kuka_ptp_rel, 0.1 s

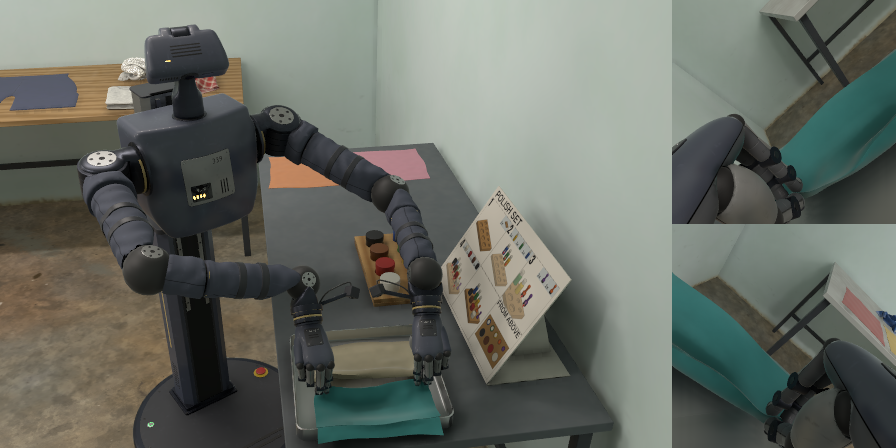R joints 82 10 -104 83 38 -84 106, 621 -26 68, 13 -7 -99, 91 -38 15, 0, tips 16 29 123, 21 43 123, 5 41 122, -10 43 56, -22 42 51. L joints 66 30 -71 62 75 -41 -10, 721 149 68, 13 -7 -99, -80 59 -15, 0, tips 16 -29 123, 22 -43 123, 5 -39 121, -10 -43 56, -22 -42 51. Torso joints 668. Base. Camera 1492 -609 1070, -70 50 -50, 58 81 -1

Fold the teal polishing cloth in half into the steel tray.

R: PTP_REL {A1 -0.17, A2 -0.27, A3 -0.31, A4 0.06, A5 0.77, A6 0.24, A7 0.43}
L: PTP_REL {A1 -0.34, A2 0.54, A3 -0.27, A4 0.67, A5 -0.14, A6 -0.37, A7 0.39}
